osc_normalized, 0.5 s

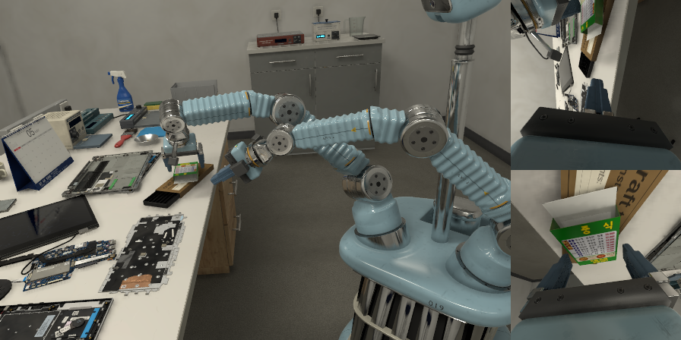R 414 -652 766, -32 -39 -86, 78 -62 0, 94. L 460 -433 794, 44 -73 -52, -30 42 -85, 0. Camera 1030 343 1231, -62 -67 -40, -71 70 -8

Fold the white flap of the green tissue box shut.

[-0.005, -0.004, -0.034, -0.002, -0.011, 0.000, -0.49, 0.000, 0.000, 0.000, 0.000, 0.000, 0.000, 1.00]
